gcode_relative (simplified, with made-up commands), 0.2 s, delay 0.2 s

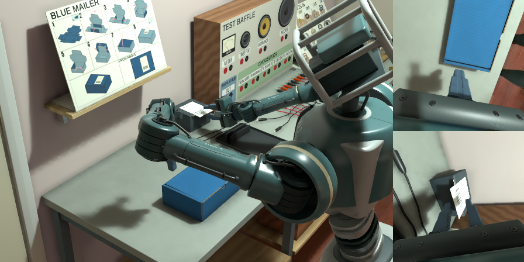R 722 -379 887, 93 -10 -35, 34 -4 94, 30. L 513 87 965, 0 -16 -99, -100 -1 0, 0. Base. Camera -376 1104 1858, 53 -68 -50, -79 -61 -1

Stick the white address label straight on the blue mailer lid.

T1 G91 G1 X2.3 Y-0.3 Z-0.6
T2 G91 G1 X0.0 Y0.0 Z0.0 A0.0 B0.0 C0.0 S0.1
